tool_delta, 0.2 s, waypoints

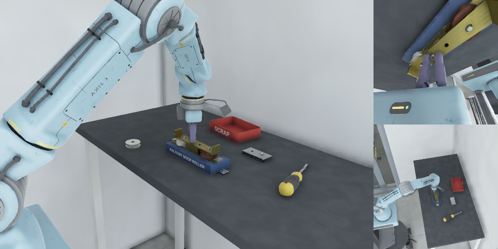R 19 348 879, 0 100 0, 13 0 -99, 10. Base. Camera 412, 0 33 94, 100 -1 0

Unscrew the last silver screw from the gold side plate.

R500500499500499495515 B500500500
